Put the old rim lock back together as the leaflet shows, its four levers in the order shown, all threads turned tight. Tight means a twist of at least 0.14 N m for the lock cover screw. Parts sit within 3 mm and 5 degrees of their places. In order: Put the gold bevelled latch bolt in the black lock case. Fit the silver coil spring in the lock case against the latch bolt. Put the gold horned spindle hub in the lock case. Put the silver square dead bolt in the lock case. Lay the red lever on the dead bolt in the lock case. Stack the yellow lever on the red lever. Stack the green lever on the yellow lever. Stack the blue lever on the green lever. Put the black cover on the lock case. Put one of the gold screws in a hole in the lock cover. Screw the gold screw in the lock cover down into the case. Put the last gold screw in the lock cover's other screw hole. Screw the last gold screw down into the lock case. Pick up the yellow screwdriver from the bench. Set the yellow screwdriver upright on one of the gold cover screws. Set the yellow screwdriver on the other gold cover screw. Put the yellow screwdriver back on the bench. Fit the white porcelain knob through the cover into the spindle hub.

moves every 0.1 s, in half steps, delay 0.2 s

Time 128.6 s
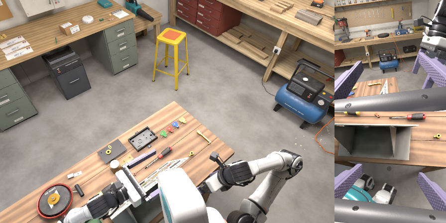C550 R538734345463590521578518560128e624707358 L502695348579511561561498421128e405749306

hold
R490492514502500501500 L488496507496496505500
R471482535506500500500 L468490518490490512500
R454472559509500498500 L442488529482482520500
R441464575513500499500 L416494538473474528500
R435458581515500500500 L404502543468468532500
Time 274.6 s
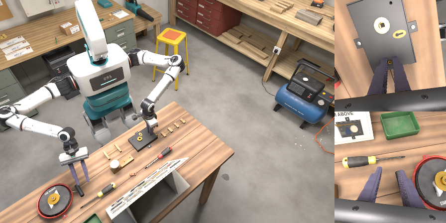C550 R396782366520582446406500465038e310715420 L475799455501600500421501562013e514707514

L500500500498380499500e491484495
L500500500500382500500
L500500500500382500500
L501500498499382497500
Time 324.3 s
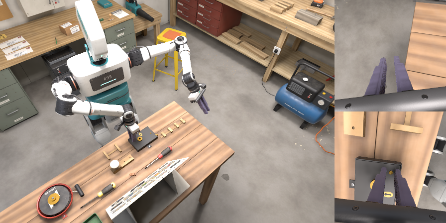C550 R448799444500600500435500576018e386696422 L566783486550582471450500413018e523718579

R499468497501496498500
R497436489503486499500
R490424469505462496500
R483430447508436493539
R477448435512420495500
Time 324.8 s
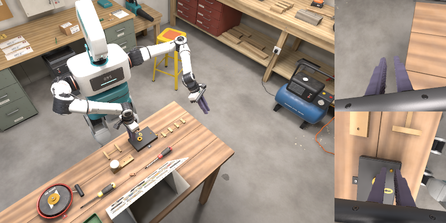C550 R448788440502600502425500566018e379693420 L567783486550582471450500413018e523718579

R475466429514414496500
R475478429513410498500
R473484430512410500500
R471488429512410502500
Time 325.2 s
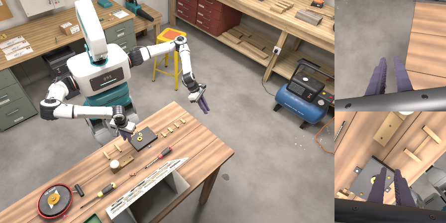C550 R443779427502599511402500518037e368699413 L566783486550582471450500413018e523718579

R469492428513410505500
R469494428512410507500
R470494426510412506500
R469496423509412509500
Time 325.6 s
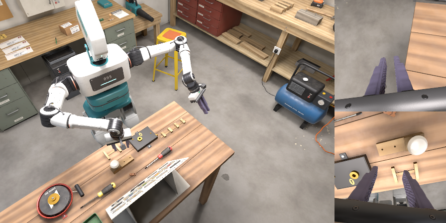C550 R437777411489598519412500453057e371706412 L566783486550582471450500413018e523718579

R468500421508410511500
R469502419505410512500
R470504417502410513500e535500515
R473508416498410515500
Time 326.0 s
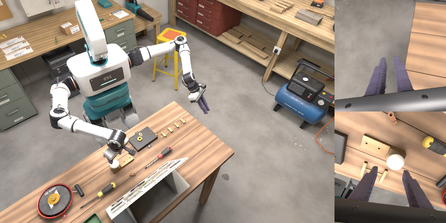C550 R430776395472595514460501409057e380710414 L566783486550582471450500413018e523718579

R474512415497410514500
R475524413497410514500
R478538417495416513500
R484554438495438509500
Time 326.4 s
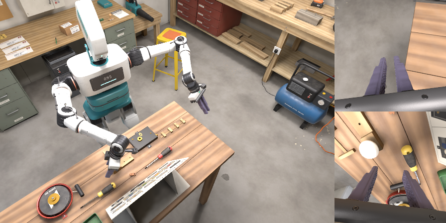C550 R424779377460591490525500403057e382710415 L567783486550582471450500413018e523718579

R493562464497462505500
R497542485497482501500
R500514496498494499500
hold
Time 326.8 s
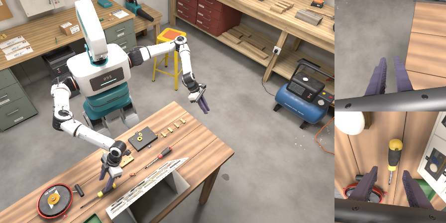C550 R421791365463588471562500422057e378714412 L566783485550582471450500413018e523718579

hold
R503516499501502503500
R503532499
R503540499
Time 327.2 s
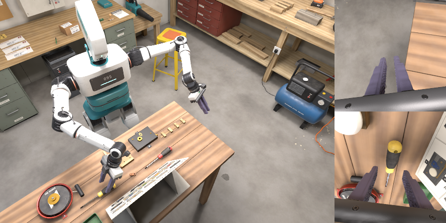C550 R421792365463588471562500422057e379715413 L566782486550582471450500413018e523718579

R502538501
R502538501
R500534500
R500520500
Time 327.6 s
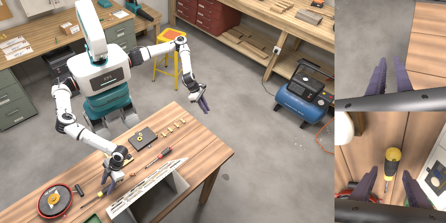C550 R422799365462588471562501421057e381720413 L566783486550582471450500413018e523718579

R500506500
hold
R500500500500500500464
hold
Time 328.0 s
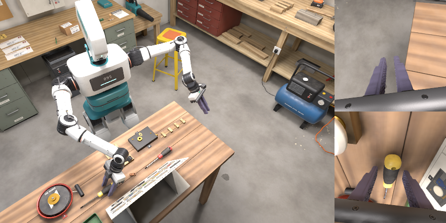C550 R422803365462588471562501421057e381721413 L566783486550582471450500413018e523718579

hold
hold
hold
hold
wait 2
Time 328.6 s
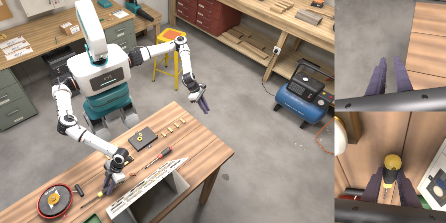C550 R422803365462588471562501421033e381721413 L566783486550582471450500413018e523718579

R510476506502498497500
R524452515508494490500
R547438535517488482500
R565440556526482473500
R570442571532476467500
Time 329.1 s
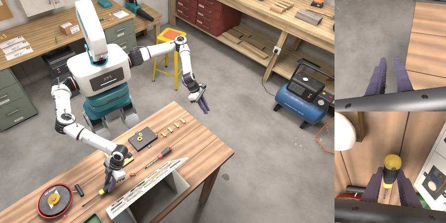C550 R429793370473594477567501426033e379716412 L566782486550582471450500413018e523718579

R568444579535474467500
R563446585539474467500
R556446593543474469500
R549444598544474470500e482502495
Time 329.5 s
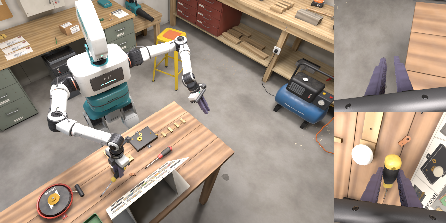C550 R442782385497600497579501439033e372712411 L566783486550582471450500413018e523718579

R542444601546474471500e489504496
R533444605549472474500
R525444608549472477500
R515444609551472478500
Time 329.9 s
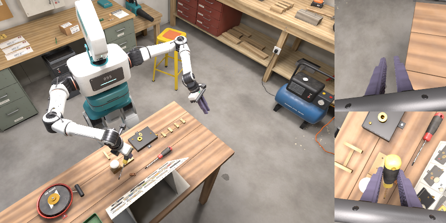C550 R451768410516591537591501459033e370713410 L566783486550582471450500413018e523718579

R504444612554472482500
R495446612553474486500
R486454607550474489500
R480474590542478491500
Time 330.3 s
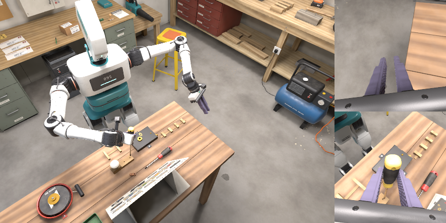C550 R452757432517571568597500476033e370720409 L566783486550582471450500413018e523718579

R480492565531484494500
R488500534
R496500511504498500500
hold
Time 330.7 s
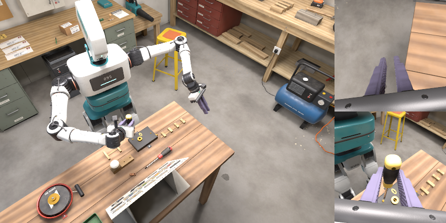C550 R449754446511553584599500488033e369728409 L566783485550582471450500413018e523718579

hold
hold
hold
R498514495
R498528492501500498500
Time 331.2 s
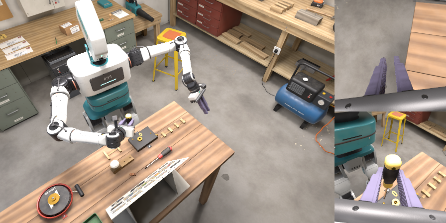C550 R449754446510553584599500488033e370728409 L566783486550582471450500413018e523718579

R497530494501500498500e494510499
R497524496e498504499
R499520497498500499500
R500520500
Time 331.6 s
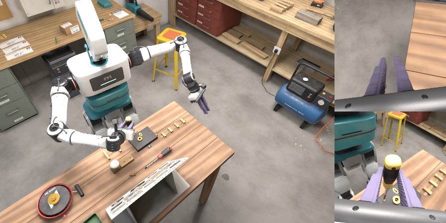C550 R448760445511553584599499488033e369730409 L566782486550582471450500413018e523718579

R500512500
R500512500
hold
hold
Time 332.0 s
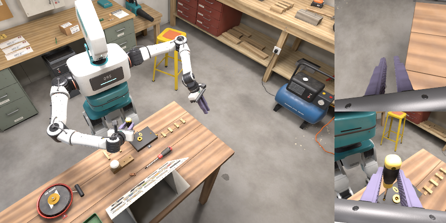C550 R448761445511552584599498488033e369731409 L566782486550582471450500413018e523717579

R500512500499516502500
R501512498499532502500
R499512497499538502500
R501512498497536501500
R501512498498536503500
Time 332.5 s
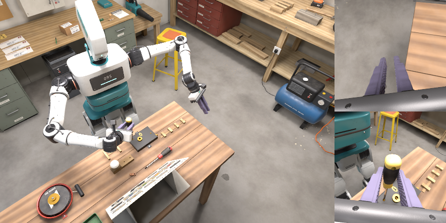C550 R448761445527552581595498470033e357732407 L566782486550582471450500413018e523718579

R502512497498538503500
R500510496498538503500
R500510496498538503500e437488506
R500510496498538503500e438484509
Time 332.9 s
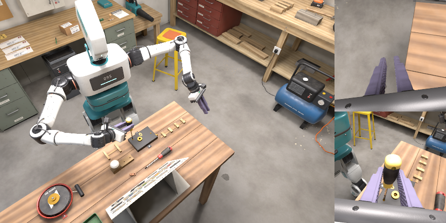C550 R449761445545552572585498448033e342732407 L566782486550582471450500413018e523718579

R500510496498538503500
R500510496498538503500
R500510496498538503500
R500510496498538503500
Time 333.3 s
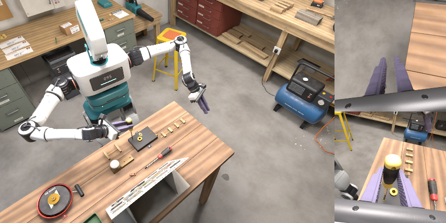C550 R449761444565552555565499424033e330729410 L566782486550582471450500413018e523718579

R498510495498538503500
R498510495498538503500
R498510495499536502500
R500508496499524502500e488474505
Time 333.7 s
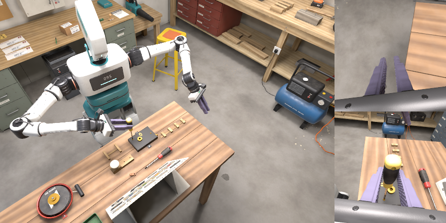C550 R449761444576552538545499411033e322725412 L566782486550582471450500413018e523718579

hold
hold
hold
R497508496499496502500
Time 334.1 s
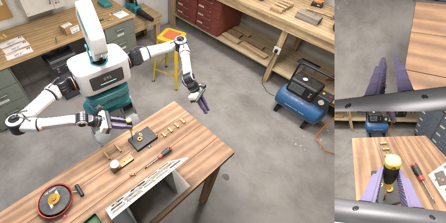C550 R449761444581552528533499406033e321722413 L566783486550582471450500413018e523718579

R499504497499492502500
R499494497499494502500
R498486499
R498486499499498502500
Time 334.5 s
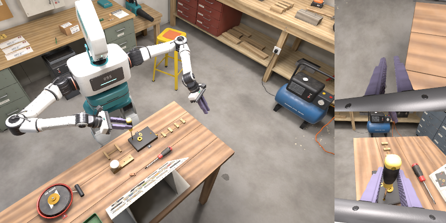C550 R449761444580552531537499407033e321723413 L566783486550582471450500413018e523718579

hold
R502500501500500500500
hold
hold
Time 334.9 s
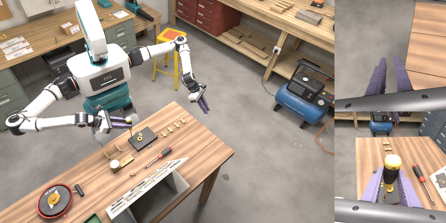C550 R449759444579553532538499407033e321722413 L566782486550582471450500413018e523718579

R500492500
R500484500
hold
R500496500
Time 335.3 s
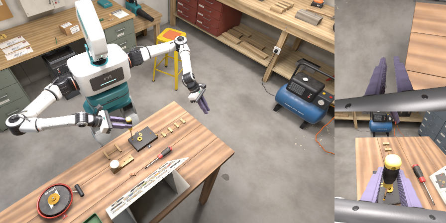C550 R449758444579553531538499407033e321721413 L566782486550582471450500413018e523718579

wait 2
R501500498
R502500497500498500500
R507502492500496500500
R513504489500492500500
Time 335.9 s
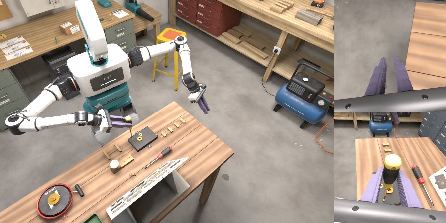C550 R449757444579553532538499408033e322721413 L566783486550582471450500413018e523718579

R517502489500486500500
R522498489500482500500e539506487
R526490494500474500500e547504485
R529480505498466499500e564502483
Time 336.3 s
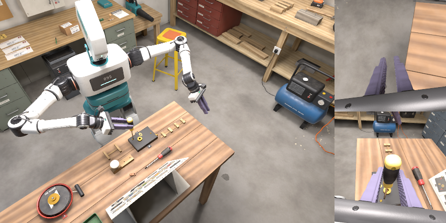C550 R453757441575553539547499412033e327723410 L566782486550582471450500413018e523718579

R529466518498460499500e575496484
R525450530500454500500e585484487
R519438540501450498500e595472493
R514432549499448497500e600462501
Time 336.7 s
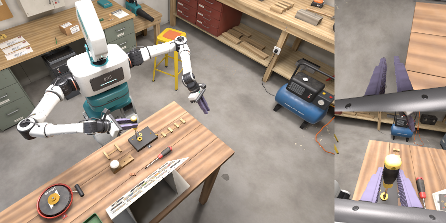C550 R459750445560553560571499430033e344722407 L566782486550582471450500413018e523718579

R508430552498450499500e598458509
R502430549500454500500e590460515
R496436544500460500500e581460520
R494446536500466500500e564462522
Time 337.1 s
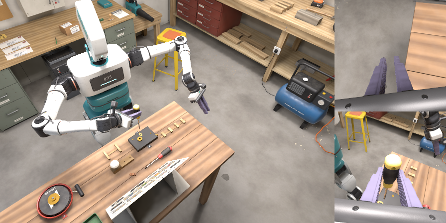C550 R461737454536553576591499458033e364714409 L566782486550582471450500413018e523718579

R493456528500472500500e550470521
R496468520501480498500e541480516
R498478512501488498500
R497490505500494500500
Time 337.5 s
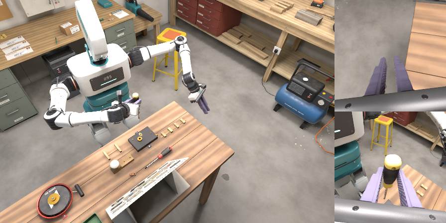C550 R459726461517553583598499481033e376707413 L566783486550582471450500413018e523718579

hold
R500500500
hold
hold
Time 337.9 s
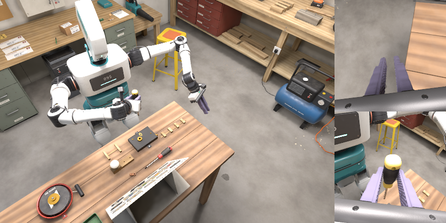C550 R459724462513553584599498485033e377706414 L566783486550582471450500413018e523718579

R514520496
R530544491
R545564488
R553576486
R553582486500500500500
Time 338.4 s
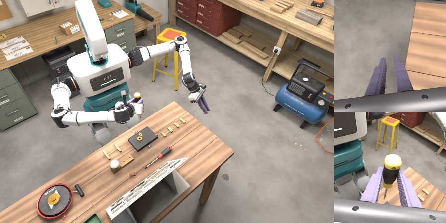C550 R465732461513553584599498485033e383711415 L566783486550582471450500413018e523718579

R549582486
R535574490e539532517
R519562495e520524509
R508536498
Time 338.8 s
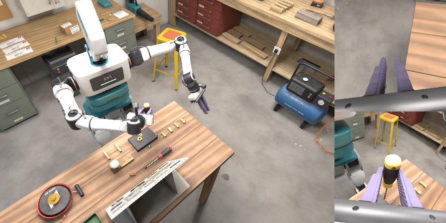C550 R475749458513553584599499486033e393719419 L567783486550582471450500413018e523718579

R503510499500500500500
hold
hold
R497512496
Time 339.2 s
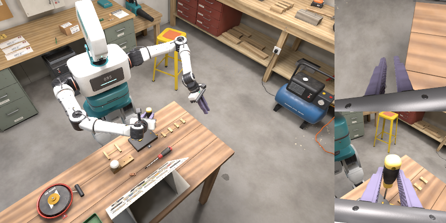C550 R476754458513553584599499486033e395721420 L566782486550582471450500413018e523718579

R494526494
R494528494501500498500
R497524496
R500522500
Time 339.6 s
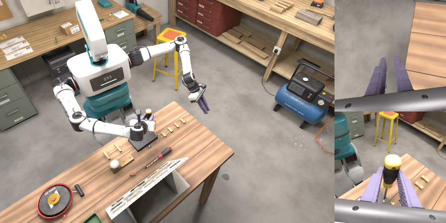C550 R475758457513552584599498486033e394724419 L566783486550582471450500413018e523718579

R500518500
R500510500
hold
hold
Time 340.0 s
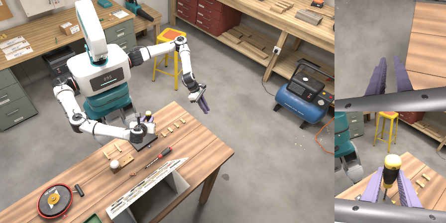C550 R475761457513552584599498486033e393725419 L566782486550582471450500413018e523718579

R503510499499516502500
R503510499499530502500
R500510496498538499500
R500510496497538501500
R502510497496536503500e431486476
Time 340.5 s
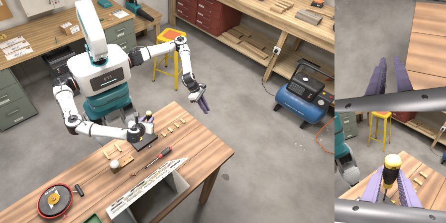C550 R476761457525551582596498472033e382725413 L566782486550582471450500413018e523718579

R502508497498536503500e439478482
R502508497499538502500
R500508496499538502500
R500508496496538503500
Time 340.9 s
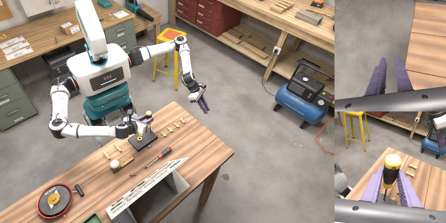C550 R476761457547552572584498446032e368722408 L566783486550582471450500413018e523718579

R500508496498538503500
R500508496499538502500
R500508496499538502500
R502508497498538503500
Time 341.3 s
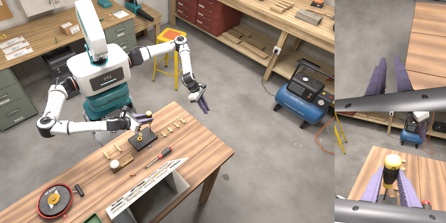C550 R476761457565552556566498425032e358715408 L566782486550582471450500413018e523718579

R501506498498538503500
R500506500499538502500
R499504497501536503500
R499504493501524503500
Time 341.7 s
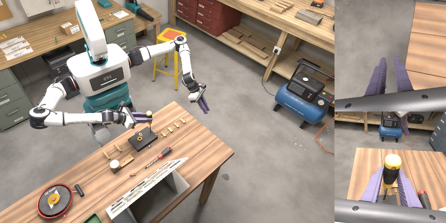C550 R477761457579551534541497409032e359693414 L566782486550582471450500413018e523718579

R499504493501512503500
hold
hold
R498502499498496503500
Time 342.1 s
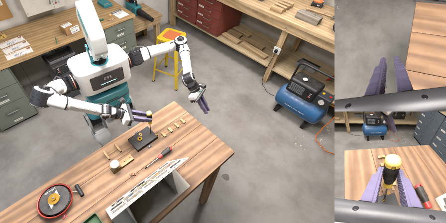C550 R477761457582551527532498405032e363682421 L566782486550582471450500413018e523718579

R498500499498492503500
R497492496499494502500
R497484496
R501484498
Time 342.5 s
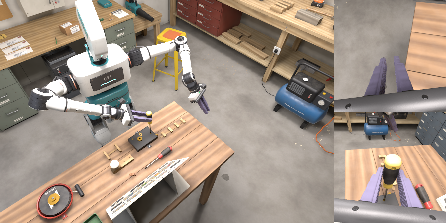C550 R476761457580552530536499407032e361686418 L566783486550582471450500413018e523718579

hold
hold
hold
R500470500
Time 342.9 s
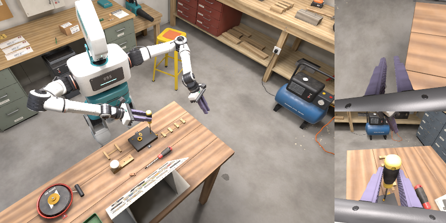C550 R476759456580553529535498407032e360685419 L566783486550582471450500413018e523718579

R500442500
R500432500
R499438502
R500460500
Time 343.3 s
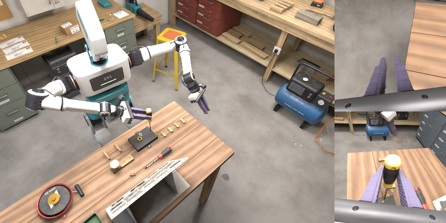C550 R476749456580553529535498407032e356683420 L566782486550582471450500413018e523718579

hold
hold
hold
hold
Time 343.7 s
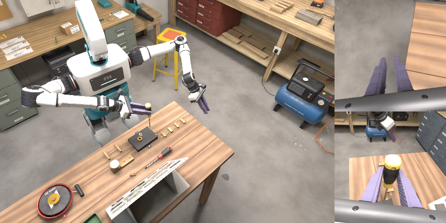C550 R476744456580553529535498407032e354682420 L566783486550582471450500413018e523718579

hold
hold
R502502501500498500500
R502504501500494500500
R503508502500492500500
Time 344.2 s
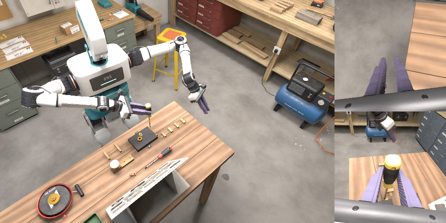C550 R477745457579553530537498407032e354682420 L566783486550582471450500413018e523718579

R505512503500490500500
R506512506500486500500e507548474
R504514509501480498500e508556473
R500516512501474498500
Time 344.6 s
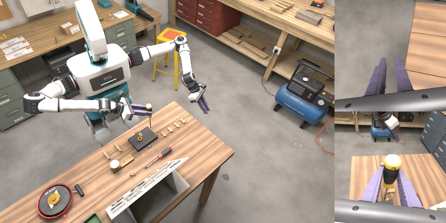C550 R478747458576553537545498411032e355691415 L566783486550582471450500413018e523718579

R497516514500466500500
R490514517500460500500e523574479
R484510521500454500500
R477502521500452500500
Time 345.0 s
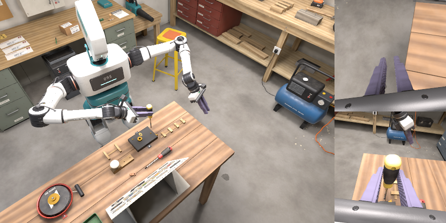C550 R477750460566553554564498423032e359706410 L566782486550582471450500413018e523718579

R470498518500452500500
R464494515500454500500
R462490511500456500500e537526504
R460490505500460500500e534524505
